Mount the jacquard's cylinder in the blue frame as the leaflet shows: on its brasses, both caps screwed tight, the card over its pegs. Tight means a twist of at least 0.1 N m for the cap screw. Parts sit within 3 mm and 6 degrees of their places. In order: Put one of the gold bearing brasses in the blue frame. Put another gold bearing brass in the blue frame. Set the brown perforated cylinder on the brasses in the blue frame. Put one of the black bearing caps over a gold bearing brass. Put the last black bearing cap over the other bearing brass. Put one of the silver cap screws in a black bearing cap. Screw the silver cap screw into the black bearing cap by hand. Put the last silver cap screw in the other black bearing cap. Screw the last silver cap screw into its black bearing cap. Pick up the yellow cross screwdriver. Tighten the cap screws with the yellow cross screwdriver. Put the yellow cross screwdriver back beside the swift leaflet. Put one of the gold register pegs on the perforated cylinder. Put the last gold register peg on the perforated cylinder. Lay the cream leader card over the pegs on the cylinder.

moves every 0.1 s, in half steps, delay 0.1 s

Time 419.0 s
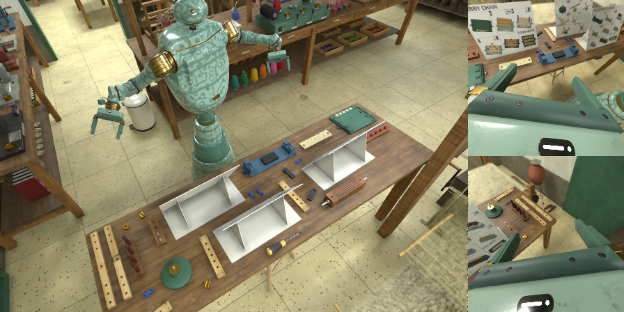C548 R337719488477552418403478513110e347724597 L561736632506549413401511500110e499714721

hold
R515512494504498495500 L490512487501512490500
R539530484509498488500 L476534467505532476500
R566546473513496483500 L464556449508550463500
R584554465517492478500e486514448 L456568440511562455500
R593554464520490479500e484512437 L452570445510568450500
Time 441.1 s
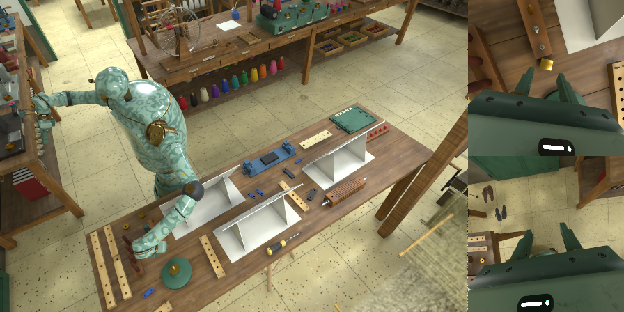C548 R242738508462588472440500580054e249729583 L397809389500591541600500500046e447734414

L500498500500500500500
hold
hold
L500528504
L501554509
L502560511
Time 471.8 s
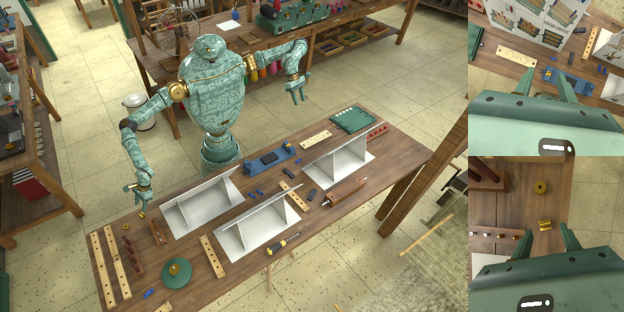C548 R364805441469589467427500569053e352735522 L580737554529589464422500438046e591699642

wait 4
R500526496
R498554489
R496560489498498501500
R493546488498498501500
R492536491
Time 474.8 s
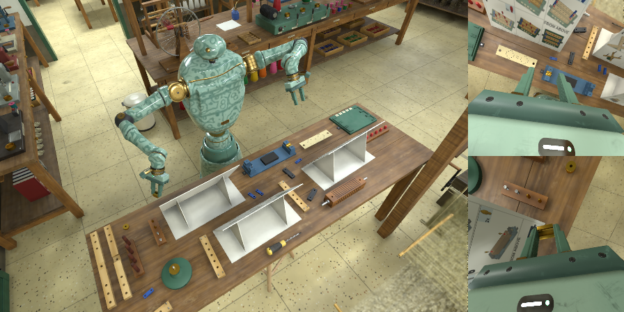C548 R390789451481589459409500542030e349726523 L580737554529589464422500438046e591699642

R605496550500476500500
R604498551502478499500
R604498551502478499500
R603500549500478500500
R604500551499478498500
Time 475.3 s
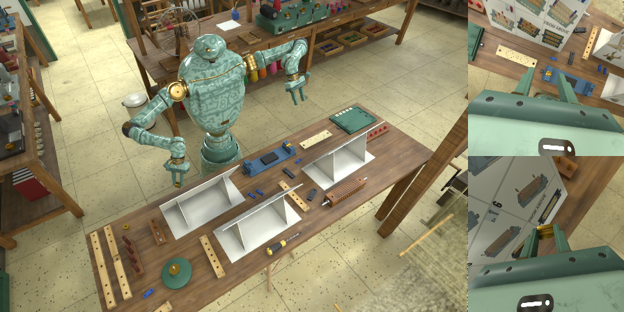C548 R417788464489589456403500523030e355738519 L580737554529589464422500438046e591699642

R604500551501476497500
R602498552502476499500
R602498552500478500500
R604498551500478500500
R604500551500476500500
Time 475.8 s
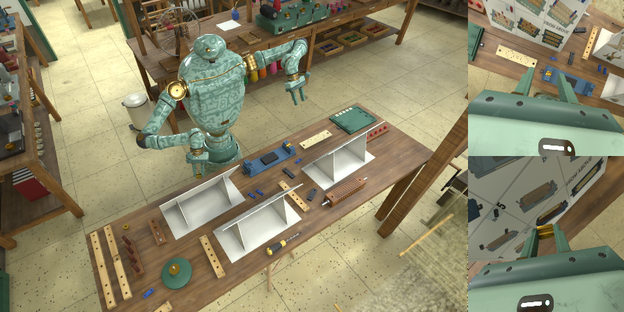C548 R443788477499589455400500503030e371751512 L580737554529589464422500438046e591699642

R602500552500476500500
R600498553500478500500
R601498554502478499500e592528488
R603498553501476497500
R602500552499476498500
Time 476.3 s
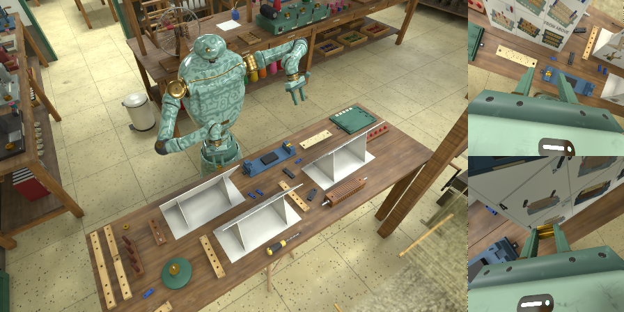C548 R470788490508589456402500482030e394760506 L580737554529589464422500438046e591699642

R600500553499478498500
R600504553500478500500e593520513
R596516550502476499500
R594532550502474499500
R581548543499476498500
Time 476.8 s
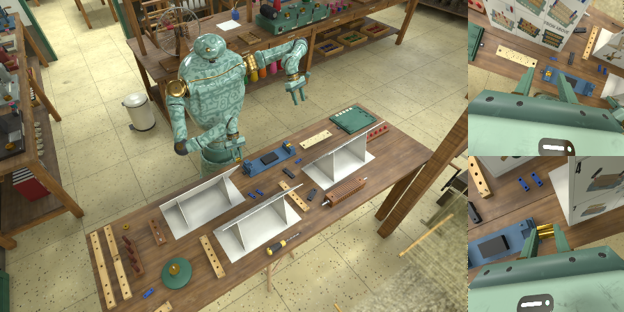C548 R496790503516589458407500462030e419765508 L580737554529589464422500438046e591698642

R565554536499478498500
R543546526501484497500
R525532515501490497500
R510516506
hold
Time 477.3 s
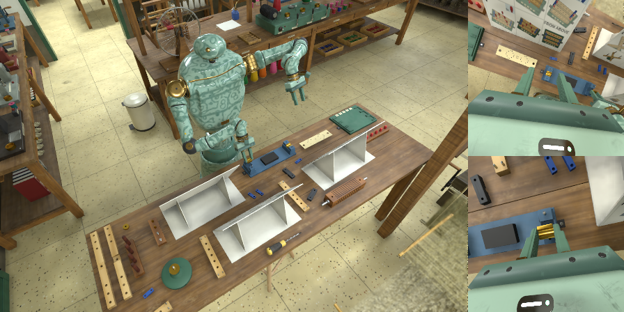C548 R509801510523589461414500450030e428770515 L580737554529589464422500438046e591699642

hold
hold
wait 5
R497498499
hold
hold
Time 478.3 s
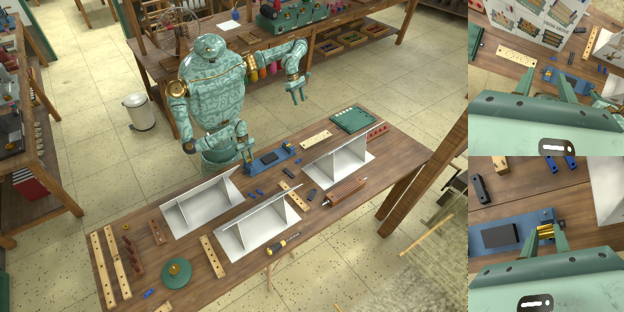C548 R509801510523589461414500450030e428770515 L580737554529589464422500438046e591699642

hold
R499500498
R501502495499500498500
R500504493
R499506491499498498500
R499506491
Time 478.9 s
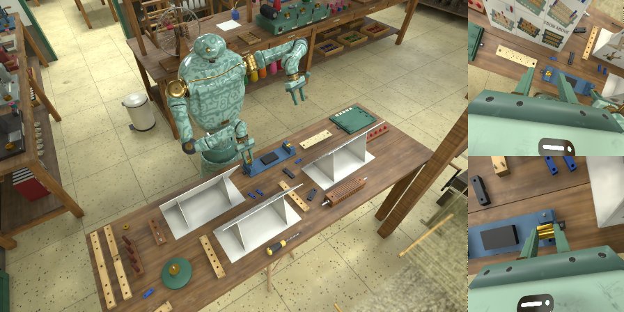C548 R509802509523589461414501450030e427770515 L580737554529589464422500438046e591699642

R500508493
R500508496
R499508498
R498508501
R498510501
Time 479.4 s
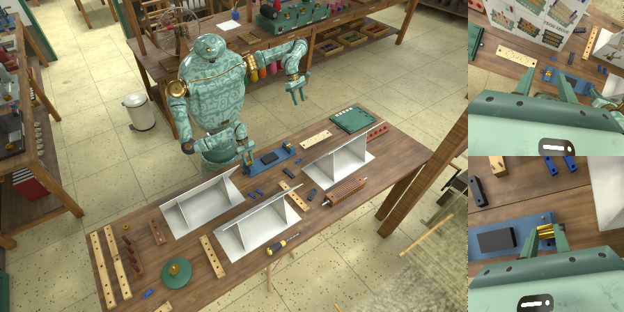C548 R509804507524589461414501449030e426771514 L580737554529589464422500438046e591699642

R500512500
R500512500
R501510502
R500510500
R500510500
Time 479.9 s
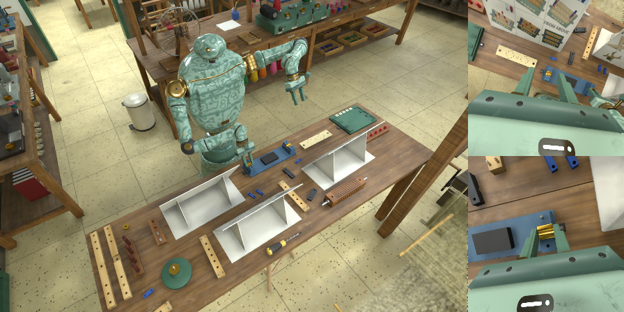C548 R509807508524589461414501449030e426771515 L580737554529589464422500438046e591699642

R498510501499500498500
R498506501
hold
R498500501
hold
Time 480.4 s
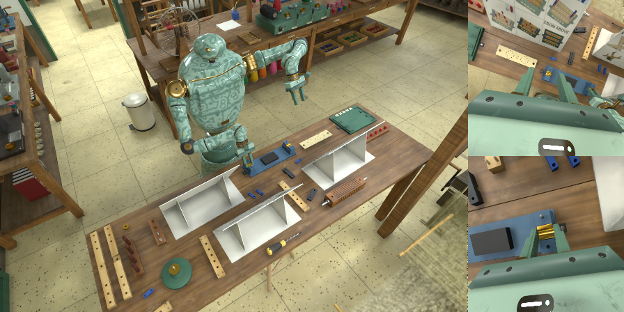C548 R509809508525588460414501449030e425772515 L580737554529589463422500438046e591699642

hold
hold
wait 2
R497500499500500500510
R497500499500500500509
hold
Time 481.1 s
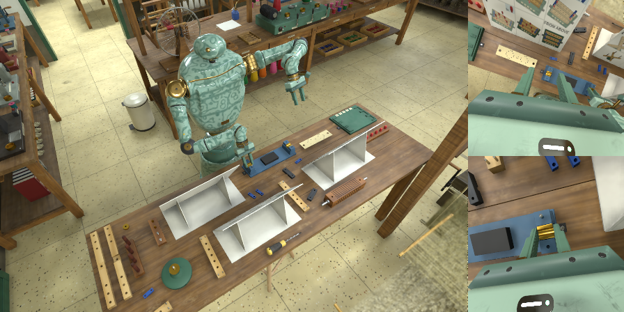C548 R509809508525588460414501449040e425772515 L580737554529589463422500438046e591699642

R501498502
R498484501501502502500
R492460502503506501500
R479438496508520498509
R461424481517540497500
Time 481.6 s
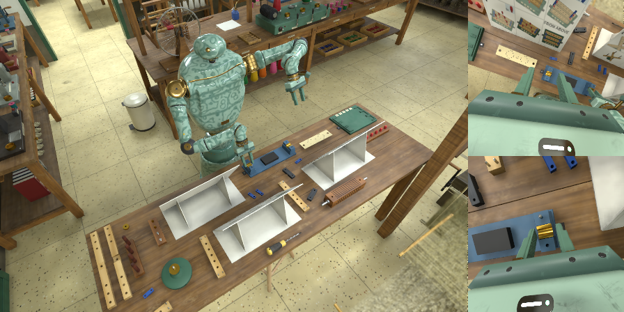C548 R508805508524589461413501451039e426771515 L580737554529589464422500438046e591699642

R449418467525554495516
R445414461527560496500e485430442
R444414459527564496508e474394423
R444412459527564498500
R443412462529564497507
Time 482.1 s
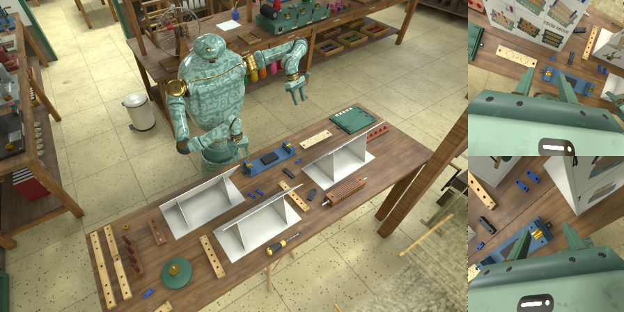C548 R496785500513595471401512494063e422758504 L580737554529589463422500438046e591699642

R444410463527564496500
R444410463527564496508
R446412462529564495500
R444414459529564495507
R440420456529566495500
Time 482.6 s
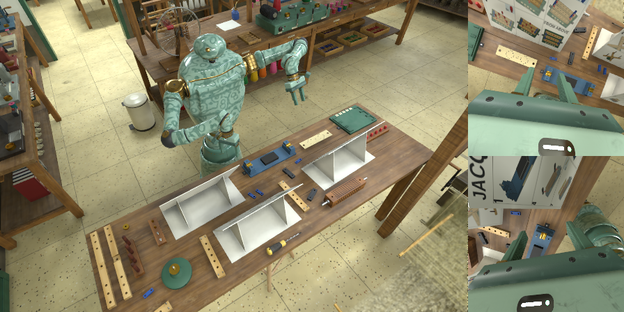C548 R482762491507599490414511550078e410732493 L580737554529589463422500438046e591699642

R435428452527566491503e438448501
R432436447521566485500
R429448442514566480500
R426458437509566476500
R423468431506564475500
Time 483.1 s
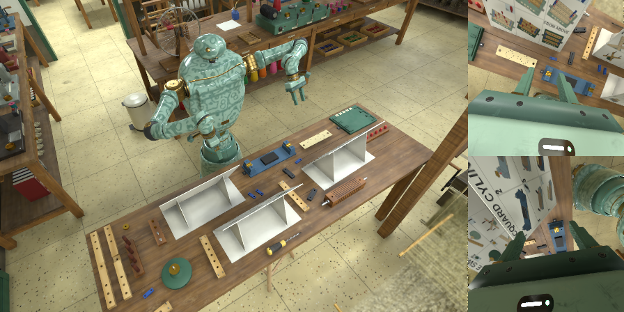C548 R466745478518598505457503590087e392720494 L580737554529589463422500438046e591699642

R422476430504562475500
R425482430502560476500
R428484436503556477500
R442486448503544482500
R461490465501530490500
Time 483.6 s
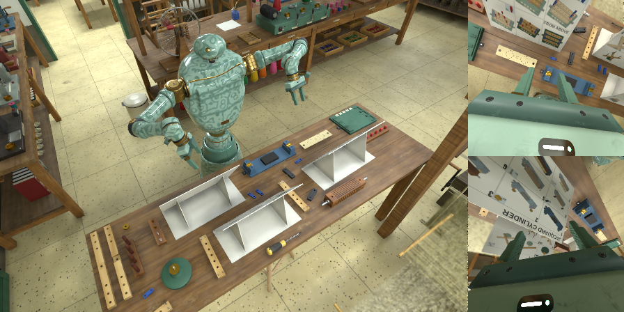C548 R446738460540592494511502599087e372720502 L580737554529589463422500438046e591699642

R480494482500516496500
R493498495499506498500
hold
hold
hold
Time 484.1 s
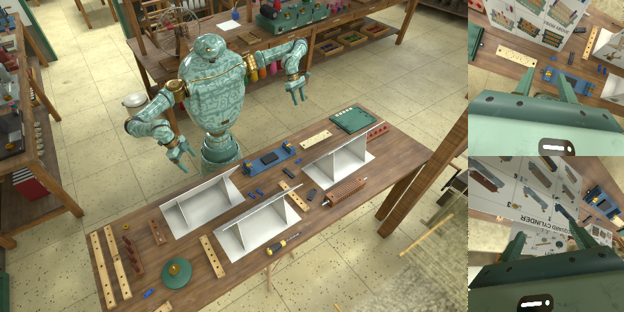C548 R441737456543589489526500597087e368720505 L580737554529589464422500438046e591699642

R500500500
hold
B502501503
B504502508
B507503514
B510504520
B513506525
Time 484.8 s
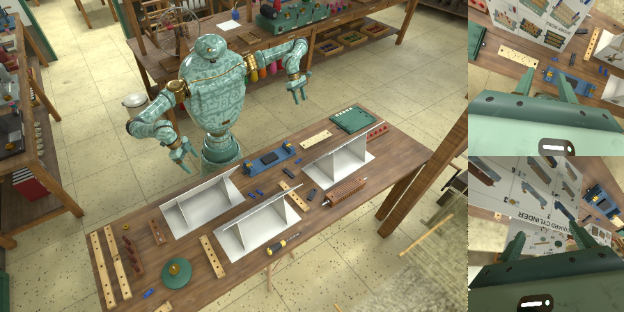C548 R445737454544589490524500597087e372720502 L583737556530589464423500436046e591699644

B516507531
B519508536
B521509540
B523511545
B525512549
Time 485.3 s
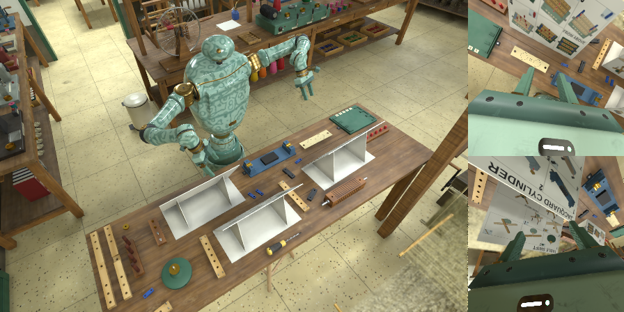C548 R472737449544589495512500599087e393720487 L596737566533589468431500428046e595699654

B527512551
B528513554
B529513556
B529514557
B529514558
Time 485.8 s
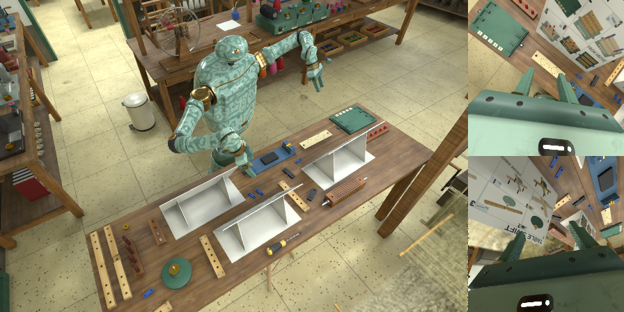C548 R516737447545589503493500600087e431720470 L616737585539589475446500416046e598699671

B529514558
B530513557
B529513556
B528513554
B526513551
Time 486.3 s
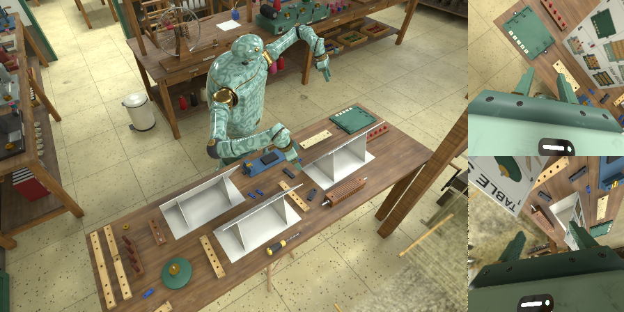C548 R564737454543589512473500596087e476720459 L633737610543589483464500407046e598699691

B525512548
B523510545
B521509540
B518508535
B516507531
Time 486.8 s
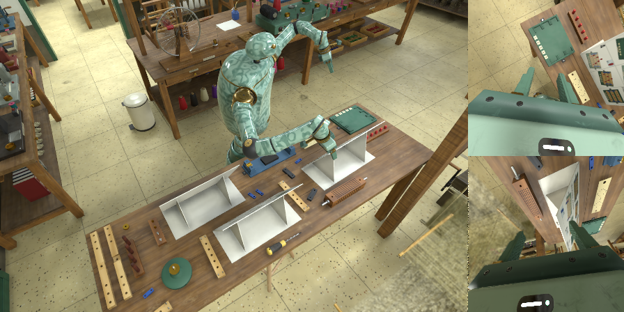C548 R601737467540590519457500590087e514720458 L643737633545589491480500402046e594699706

B513506526
B510505520
B507503514
B505501508
hold
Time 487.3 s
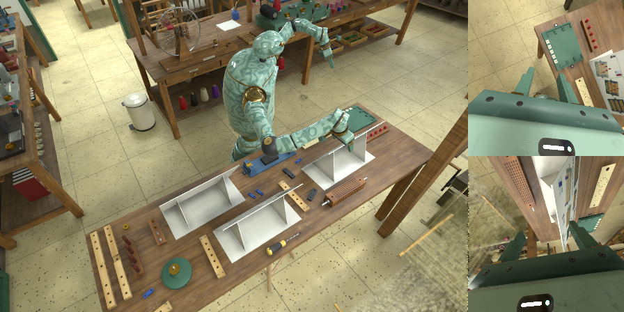C548 R619737477538590523449500586087e533720459 L647737645546589495489500401046e591699714

hold
hold
hold
hold
hold
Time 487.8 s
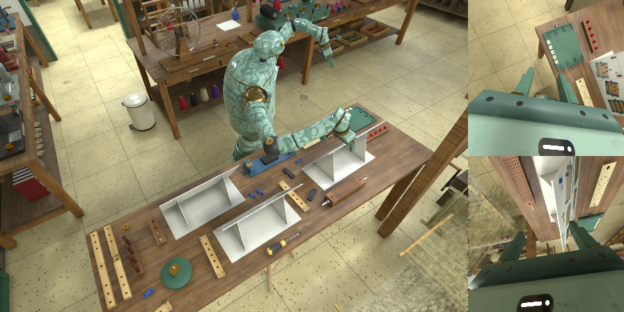C548 R620737477538589523449500586087e534720459 L647737646546589495490500401046e591699714

R513518483
R528540465
R541558448
R547564442
R546572441
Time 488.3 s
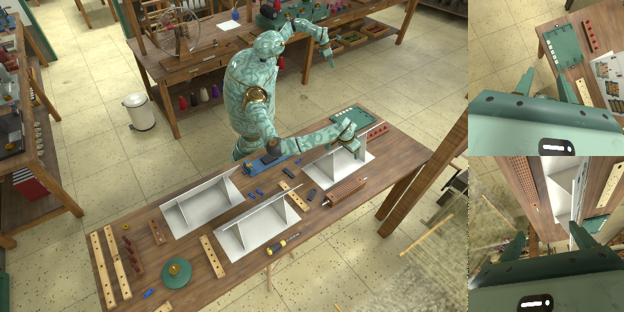C548 R626746469538589523449499586087e537723460 L647737645546589495490500401046e591699714

R543578443
R531588450497502499500
R516594460
R498600476
R483600487
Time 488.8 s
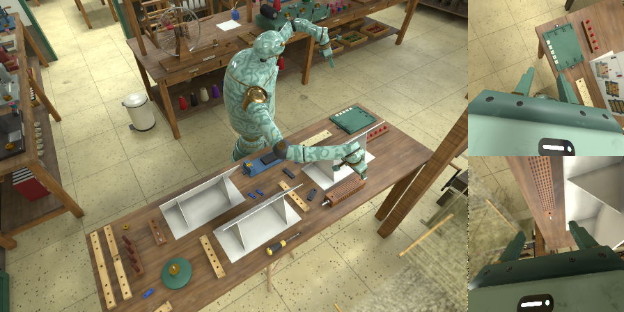C548 R635768457538590523449499586087e545731464 L647737645546589495489500401046e591699714

R473592497
R469580506
R475556508
R482532506
R493512504
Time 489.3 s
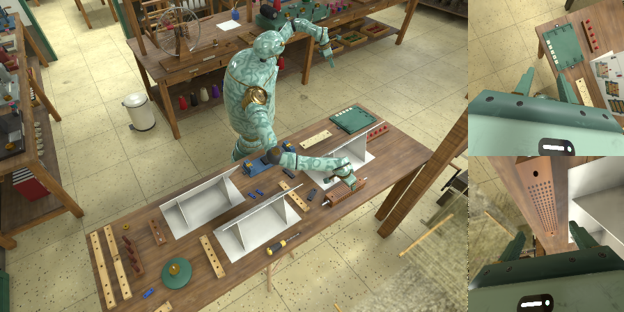C548 R629788457539589523450500586087e538740464 L647737645546589495490500401046e591699714

R497504502
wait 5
R501498502
hold
hold
hold
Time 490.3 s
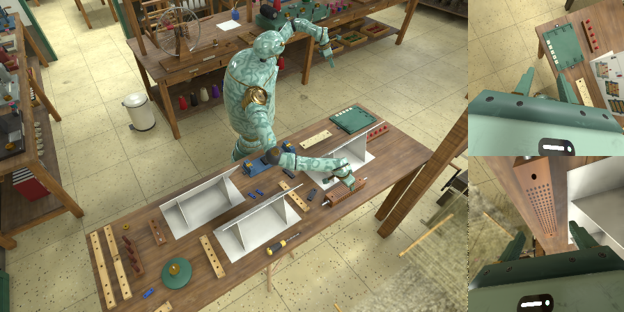C548 R628789457538589523450500586087e537740464 L647737645546589495490500401046e591699714

R510532506
R520564514
R524580518498498501500
R523574516
R520558514499500498500
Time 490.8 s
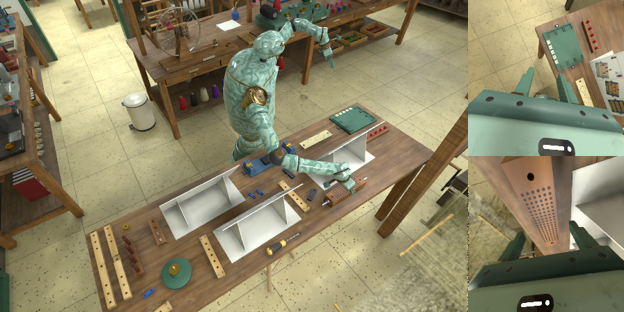C548 R633801460538590523449500586087e541745467 L647737645546589495490500401046e591699714

R516546512
R514540508
R515538510
R514532508
R511526507
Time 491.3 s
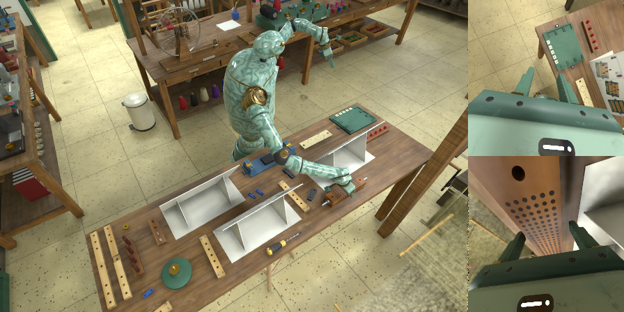C548 R637813462539589523449500586087e547751472 L647737645546589495490500401046e591699714

R506514503
hold
R500498500
R498498501498500501460
R498500501498500501460
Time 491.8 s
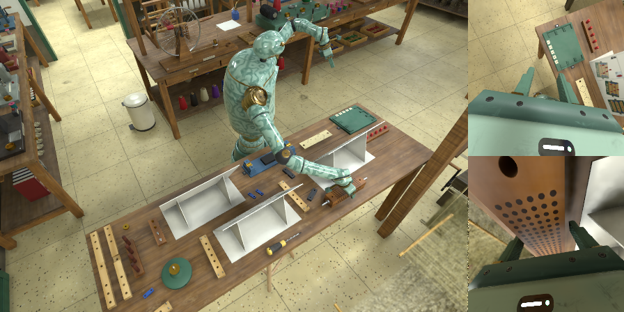C548 R638816463539589523449500586087e550753474 L647737645546589495490500401046e591699714

R500500500500500500470
hold
hold
hold
R502474499
R504444500
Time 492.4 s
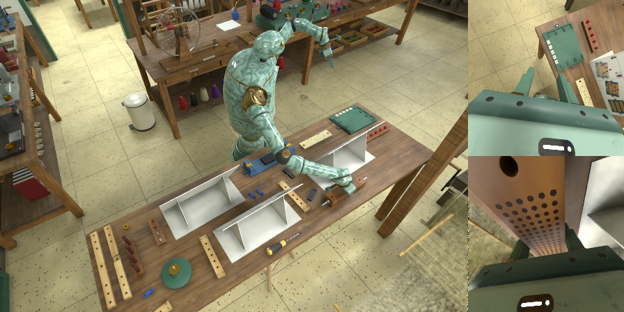C548 R638816463538590522449500586058e550753474 L647737645546589495490500401046e591699714

R512410497
R517390497e505454481
R521380497e512448484
R521382497e516450488
R515382503e513452490
